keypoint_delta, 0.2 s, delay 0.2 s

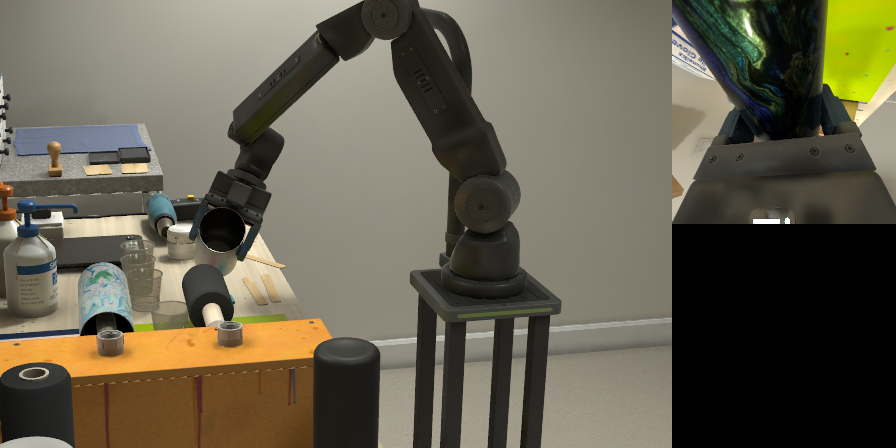R -182 547 1731, -36 78 -51, 92 38 -7, 74. Camera 1502, 0 28 96, 100 -1 0

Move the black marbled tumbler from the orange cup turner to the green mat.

R518509522511468462495448442
